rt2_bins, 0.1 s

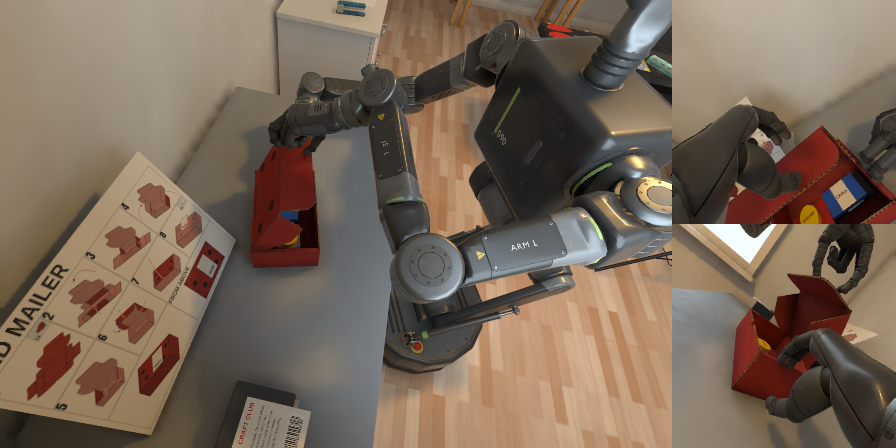R 486 -205 830, 18 57 -80, 23 77 59, 46, tips 15 16 125, 23 77 125, 6 78 125, -10 40 66, -21 39 60. L 511 -101 1000, 29 -7 -95, -93 22 -30, 45, tips 15 -18 124, 24 -78 126, 6 -78 125, -10 -40 66, -21 -39 59. Base. Camera 554 431 1503, -17 -54 -83, -98 15 10

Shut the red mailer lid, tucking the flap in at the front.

0 128 128 128 128 128 128 172 128 128 128 128 128 128 128 128 128 128 128 128 128 128 128 121 129 116 126 118 129 128 129 129 128 128 128 128 128 128 128 128 128 128 128 128 128 128 128 128
